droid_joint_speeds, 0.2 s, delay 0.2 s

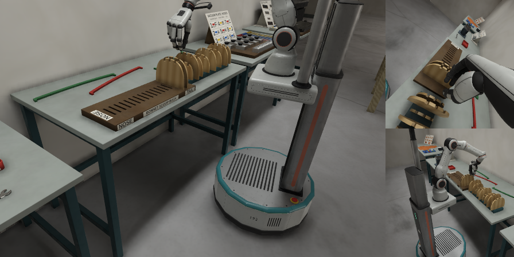R joints 6 18 101 -119 -74 97, 592 74 1019, 0 -2 -100, 22 98 -2, 19, tips 21 47 177, 34 86 178, 9 87 178, -14 57 94, -30 55 85. Torso joints 537. Base. Camera 26 1444 1381, 28 -81 -51, -93 -36 6

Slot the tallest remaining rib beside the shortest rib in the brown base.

[0.20, 0.07, 0.04, 0.05, -0.03, -0.24, 0.86, 0.000, 0.000, 0.000, 0.000, 0.000, 0.000, 0.000, 0.000, 0.000, 0.000, 0.000, 0.000, 0.000, 0.000, 0.000, 0.000, 0.000, 0.000, 0.00]
